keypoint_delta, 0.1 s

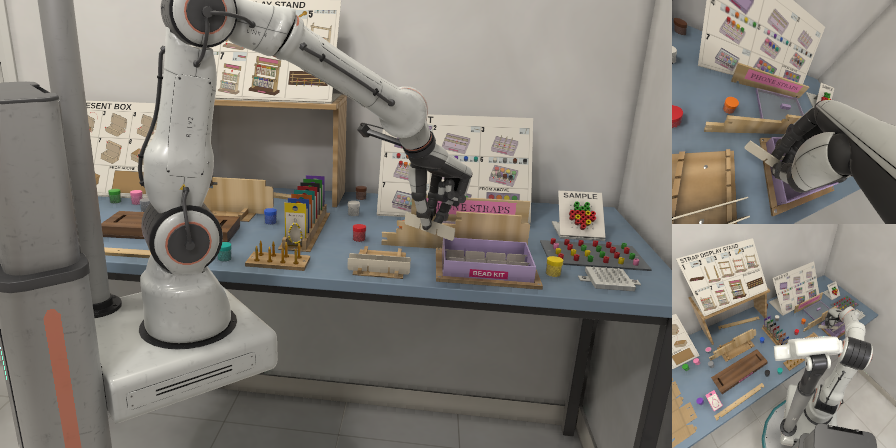R 212 431 1244, 1 100 2, 70 -3 71, 0, tips 21 56 176, 34 76 178, 9 76 178, -14 58 81, -31 59 73. Base. Camera 543, 0 34 94, 100 -1 0

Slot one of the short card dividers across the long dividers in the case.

R529497498502501501505501496t501505498i499497499m500498499r500501500l501500500 B500500500
